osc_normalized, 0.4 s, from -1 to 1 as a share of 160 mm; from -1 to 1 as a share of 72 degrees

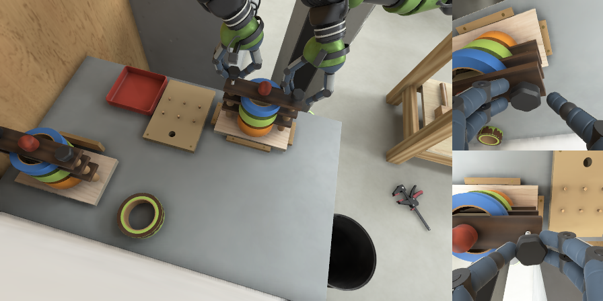R 426 -66 1033, 1 -3 -100, 43 -90 3, 24, tips 0 -20 145, 12 21 146, -12 23 146. L 368 95 1015, 27 -4 -96, 5 100 -3, 42, tips 0 30 145, 12 -29 147, -12 -29 147. Base. Camera 820 149 1521, -38 -20 -91, -58 82 6

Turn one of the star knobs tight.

[0.011, 0.013, -0.047, 0.014, 0.002, 0.000, 0.85, 0.000, 0.000, 0.000, 0.000, 0.000, 0.000, 0.000, 0.000, 0.000, 0.000, 0.000, 0.000, 0.000, 0.000, 0.000, 0.33, 0.000, 0.000, 0.000, 0.000, 0.000, 0.000, 0.000, 0.000, 0.000, 0.000, 0.000, 0.000]
